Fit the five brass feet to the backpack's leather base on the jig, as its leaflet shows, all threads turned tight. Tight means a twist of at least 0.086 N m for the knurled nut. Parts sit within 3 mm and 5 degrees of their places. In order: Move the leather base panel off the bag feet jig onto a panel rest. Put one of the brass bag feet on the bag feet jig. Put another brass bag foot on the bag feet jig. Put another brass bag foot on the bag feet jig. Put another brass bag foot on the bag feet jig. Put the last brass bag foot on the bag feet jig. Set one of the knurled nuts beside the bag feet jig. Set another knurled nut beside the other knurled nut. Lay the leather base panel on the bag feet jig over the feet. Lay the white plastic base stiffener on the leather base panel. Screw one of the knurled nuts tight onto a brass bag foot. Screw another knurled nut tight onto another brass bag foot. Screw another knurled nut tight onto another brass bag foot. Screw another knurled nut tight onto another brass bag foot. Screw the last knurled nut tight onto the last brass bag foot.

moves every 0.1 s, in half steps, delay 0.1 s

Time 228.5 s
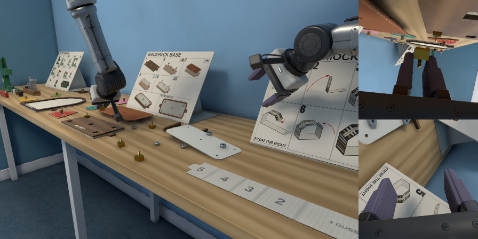C516 R554529410461564566467424555070e622485316 L423551478454555569417501444017e433446432

L393510500498474501500
L398516499498476501500
L413520499500480500500
L438522500500486500500
L466514500
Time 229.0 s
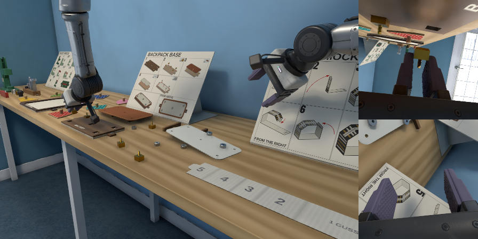C516 R554529410461564566467424555070e622485316 L396555478439555558431500427017e435451430

hold
L500500500
hold
hold
L502516499
L502530499
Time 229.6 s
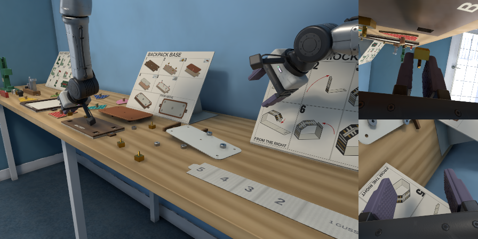C516 R554529410461564566467424555070e622485316 L393557478438555557432500426017e437454430

L503530497
L502520499
L498512501
L500510500
hold
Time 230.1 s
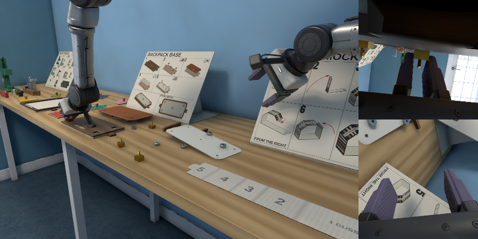C516 R554529410461564566467424555070e622485316 L394563478438555557432500426017e442462429

L500504500
L500502500
hold
L502500499500500500519
hold
hold
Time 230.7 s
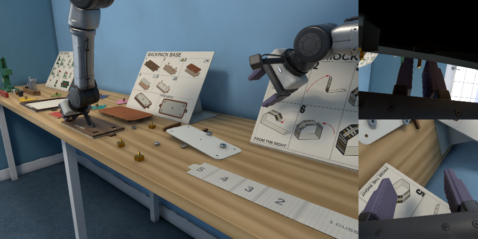C516 R554529410461564566467424555070e622485316 L394563478438555557432500426017e443463429

hold
hold
hold
hold
hold
L508472494500502500500e469456510
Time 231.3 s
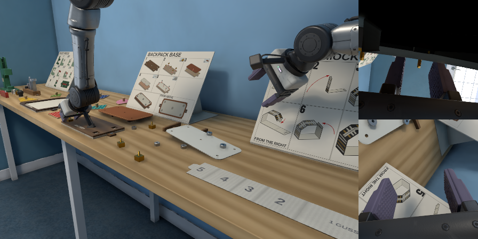C516 R554529410461564566467424555070e622485316 L394563478438555557432500426036e443463429

L519446482500504500500
L535448461500506500500
L561468439499508498500
L578486427499512498500
L576492426499512498500
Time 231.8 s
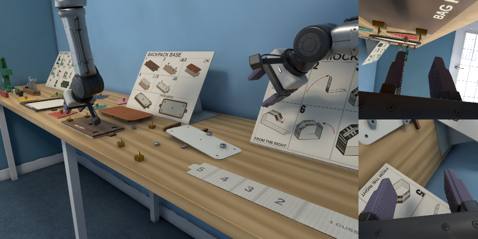C516 R554529410461564566467424555070e622485316 L404553468442556559429500430036e432448428

L576494426499512498500
L578494427500512500500e496498493
L578494425500512500500
L578494425499510498500
L575494424499510498500
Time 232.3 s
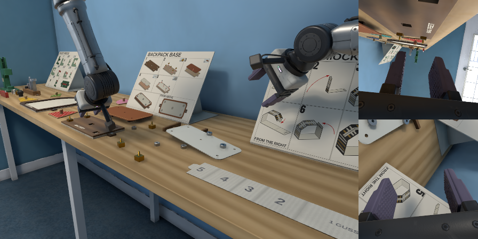C516 R554529410461564566467424555070e622485316 L425551448449557565421500438036e429446424

L578494425500512500500
L579498426500512500500
L579502426499512498500
L576508426499510498500e528548490
L573516426500508500500
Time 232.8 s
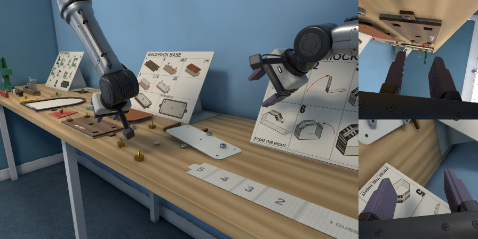C516 R554529410461564566467424555070e622485316 L446551428457558569415500447036e431453420

L564522439500506500500
L548522452500506500500
L526512475
hold
L498500501
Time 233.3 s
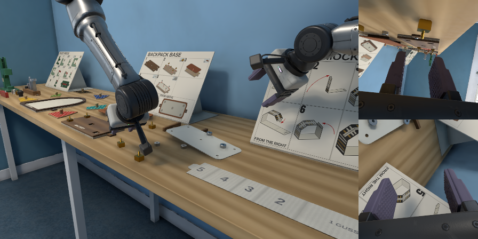C516 R554529410461564566467424555070e622485316 L460555416460558571413500451036e439465417

hold
L498504501
L492524509500498500500
L488542517
L490546519497498500500
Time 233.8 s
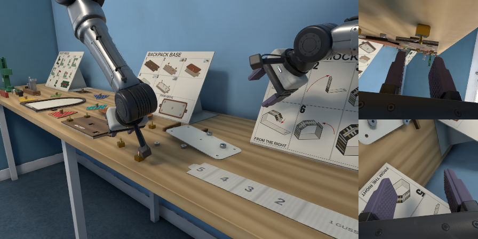C516 R554529410461564566467424555070e622485316 L458558417459558571413500450036e440465416

L490538516
L493522511
hold
hold
L499500498500500500474
hold
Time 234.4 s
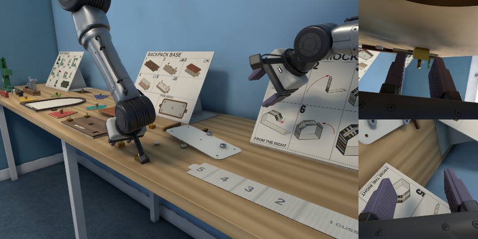C516 R554529410461564566467424555070e622485316 L457565420459558570414500449036e443469416

hold
hold
hold
hold
hold
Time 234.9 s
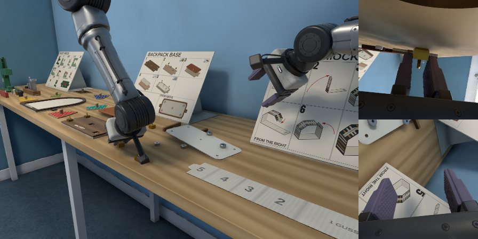C516 R554529410461564566467424555070e622485316 L456565420459558570414500449018e443469416

hold
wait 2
L500468503e486480512
L494440508500498500500e469458518
L473440533501492502500
L454454557501488502500
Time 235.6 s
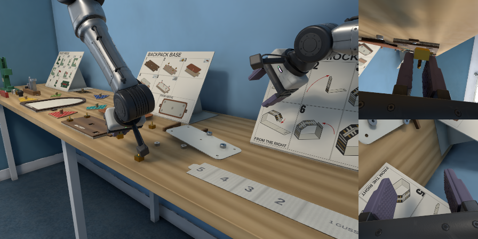C516 R554529410461564566467423555070e622484316 L455557421458559569414500448017e440464418

L444474573502486499500
L438490578502486499500
L436496579500484500500
L436498579500484500500
L436500579500484500500e494476521
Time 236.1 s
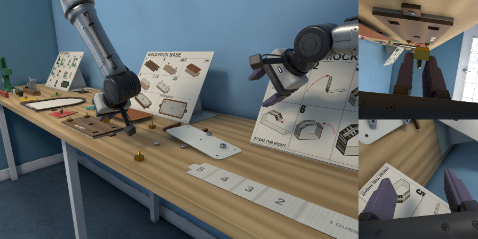C516 R554529410461564566467424555070e622485316 L439552442449558563423500437017e432452423

L436502579500486500500e499482521
L439508580500488500500e504494517
L439514574500488500500e510502518
L449518564500492500500
L463516549500494500500
